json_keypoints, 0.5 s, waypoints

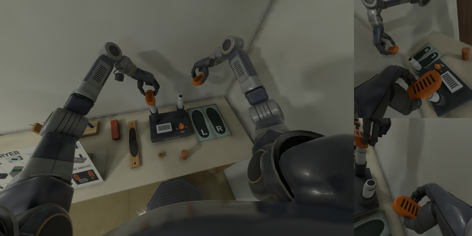R 632 -271 302, -1 0 -100, 81 59 0, 41, tips 15 17 124, 24 74 125, 6 73 126, -10 43 56, -22 42 51. L 589 19 293, -3 0 -100, 3 100 0, 36, tips 15 -20 124, 24 -72 126, 6 -71 125, -10 -43 56, -22 -42 51. Base. Camera 105 -17 744, 54 -13 -83, -23 -97 0
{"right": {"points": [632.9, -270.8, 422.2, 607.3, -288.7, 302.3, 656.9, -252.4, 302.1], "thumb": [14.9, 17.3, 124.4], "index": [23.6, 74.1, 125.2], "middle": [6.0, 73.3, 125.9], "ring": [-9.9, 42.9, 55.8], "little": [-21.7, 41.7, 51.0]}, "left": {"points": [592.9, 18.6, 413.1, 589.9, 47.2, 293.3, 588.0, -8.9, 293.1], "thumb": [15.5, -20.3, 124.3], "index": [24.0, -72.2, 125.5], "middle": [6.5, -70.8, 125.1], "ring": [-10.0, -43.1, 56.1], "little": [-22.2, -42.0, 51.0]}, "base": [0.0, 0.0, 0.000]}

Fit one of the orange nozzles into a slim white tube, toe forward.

{"right": {"points": [632.7, -270.6, 422.6, 613.1, -284.1, 302.7, 650.8, -256.5, 302.5], "thumb": [18.1, 53.2, 113.5], "index": [22.7, 56.7, 120.7], "middle": [5.7, 56.4, 120.5], "ring": [-10.1, 43.2, 55.7], "little": [-21.3, 41.7, 51.0]}, "left": {"points": [591.9, 20.4, 400.4, 588.4, 40.9, 280.4, 586.9, -0.5, 280.5], "thumb": [18.9, -54.9, 112.4], "index": [21.8, -53.2, 120.5], "middle": [5.8, -55.4, 119.9], "ring": [-10.1, -43.0, 56.0], "little": [-21.6, -41.6, 50.9]}}
